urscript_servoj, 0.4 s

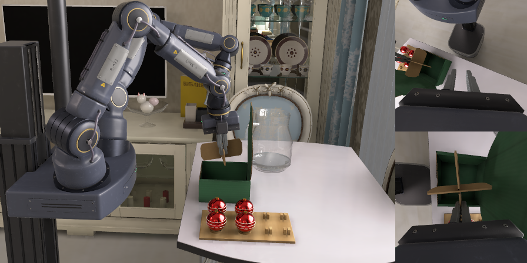R joints -52 45 -30 96 10 44 102, 463 30 916, 11 13 -98, 98 14 13, 2. L joints 50 32 52 83 -21 96 21, 408 311 1005, -32 -37 -87, -31 91 -28, 24. Torso joints 485. Base. Camera 451 -1414 1413, -5 96 -29, 100 5 1
servoj([-0.9041, 0.7919, -0.5307, 1.6677, 0.1794, 0.7688, 1.7833]) # right
rq_move(251) # right
servoj([0.8809, 0.5498, 0.9017, 1.4472, -0.3693, 1.6747, 0.3588]) # left
rq_move(200) # left
set_torso([0.485])
set_base([0.000, 0.000, 0.0000])

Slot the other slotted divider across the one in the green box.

servoj([-0.9302, 0.9539, -0.5846, 1.4956, 0.1924, 0.9597, 1.9717]) # right
rq_move(255) # right
servoj([0.8943, 0.4877, 0.9077, 1.4477, -0.4962, 1.6142, 0.2324]) # left
